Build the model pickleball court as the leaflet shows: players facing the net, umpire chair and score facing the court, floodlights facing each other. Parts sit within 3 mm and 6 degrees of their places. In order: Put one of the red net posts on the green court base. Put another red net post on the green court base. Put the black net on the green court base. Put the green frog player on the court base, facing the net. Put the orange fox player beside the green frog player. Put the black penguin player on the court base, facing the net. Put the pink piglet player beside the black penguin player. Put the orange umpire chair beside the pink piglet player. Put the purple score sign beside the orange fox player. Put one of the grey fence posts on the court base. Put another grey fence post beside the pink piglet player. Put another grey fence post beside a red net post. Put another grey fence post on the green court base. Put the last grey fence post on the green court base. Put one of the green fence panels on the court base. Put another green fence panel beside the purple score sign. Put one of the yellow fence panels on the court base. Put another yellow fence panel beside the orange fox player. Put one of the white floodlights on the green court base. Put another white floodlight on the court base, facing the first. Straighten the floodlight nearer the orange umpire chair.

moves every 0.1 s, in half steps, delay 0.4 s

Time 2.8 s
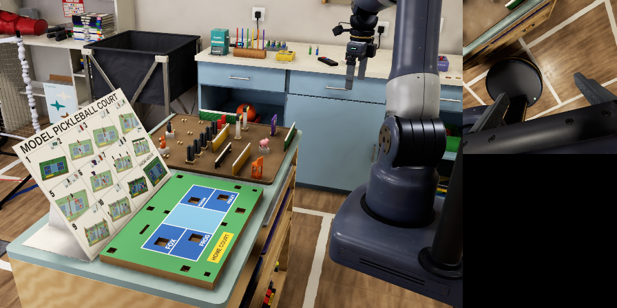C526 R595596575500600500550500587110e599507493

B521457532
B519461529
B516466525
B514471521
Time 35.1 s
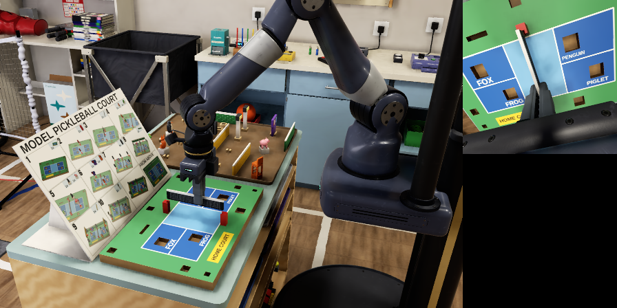C526 R485644476500600500531500595003e541524496

R501510502
R501506502
hold
hold
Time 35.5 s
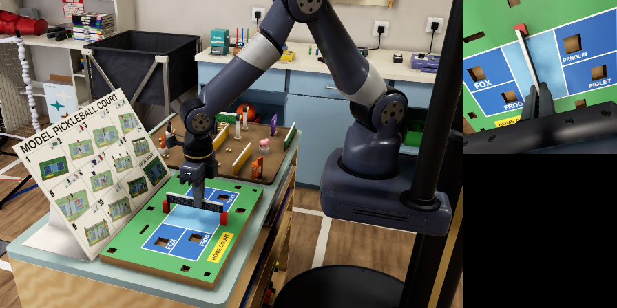C526 R485647477500600500531500595003e540525496

hold
R503512500
R503524500
R501528502
R501524502
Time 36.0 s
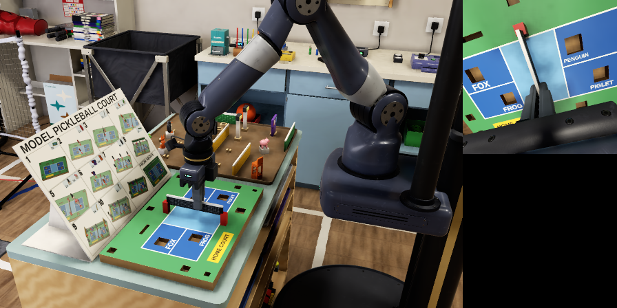C526 R485648477500600500531500595003e539526495

R501514502
hold
R501500502500500500500
hold
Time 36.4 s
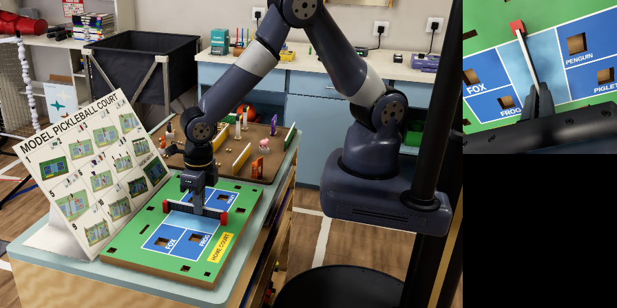C526 R485652477500600500531500595003e537529495

R501500502500500500510
hold
hold
hold
R501494502
